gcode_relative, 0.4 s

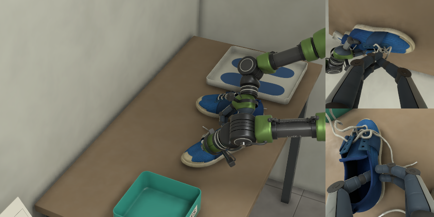R 497 38 47, 36 55 -75, 82 -57 -3, 1, tips 0 -15 127, 12 0 126, -12 5 128. L 481 187 120, 35 -70 -63, 66 66 -37, 0, tips 0 1 144, 12 -2 148, -12 -1 146. Base. Camera 23 1438 1213, 37 -72 -59, -89 -45 -1

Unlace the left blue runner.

T1 G91 G1 X0.0 Y-0.3 Z0.0 A0.0 B0.0 C0.0 S0.0
T2 G91 G1 X18.0 Y2.7 Z-10.3 A4.6 B7.5 C5.8 S0.5
